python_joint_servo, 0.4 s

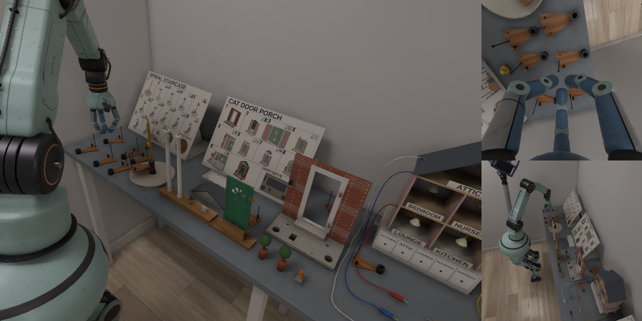R joints -45 27 102 -8 46 -81, 338 348 941, 0 -1 -100, -66 75 0, 12, tips 0 -14 146, 12 7 146, -12 7 146. Torso joints 270. Base. Camera -152 -559 1418, 73 44 -52, 57 -82 10
arm.servo_j([-0.783, 0.471, 1.779, -0.143, 0.803, -1.419])
arm.gripper.move(0.012)
arm.move_thumb(0.000, -0.014, 0.146)
arm.move_index(0.012, 0.007, 0.146)
arm.move_middle(-0.012, 0.007, 0.146)
torso.move(0.270)
base.move(0.000, 0.000, 0.000)

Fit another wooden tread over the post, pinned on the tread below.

arm.servo_j([-0.886, 0.687, 1.456, -0.137, 0.913, -1.332])
arm.move_thumb(0.000, -0.014, 0.147)
